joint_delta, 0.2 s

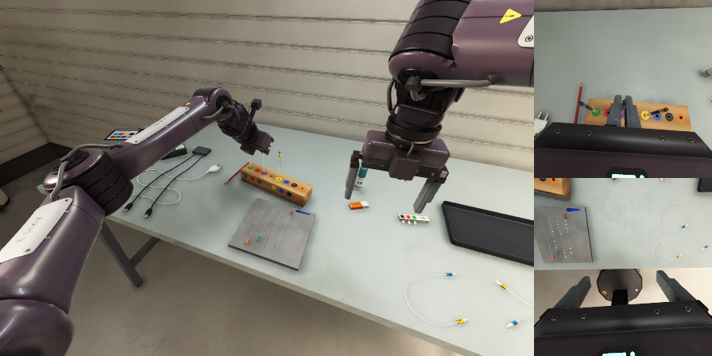R joints 140 13 -124 86 -75 49 155, 505 -80 1055, 0 0 -100, 0 -100 0, 110. L joints 84 35 -72 57 -58 -13 87, 774 237 941, 63 -18 -76, -28 -96 0, 5. Torso joints 630. Camera 138 27 1353, 75 24 -62, 30 -95 0

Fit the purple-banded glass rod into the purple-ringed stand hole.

L475503498506526496493515
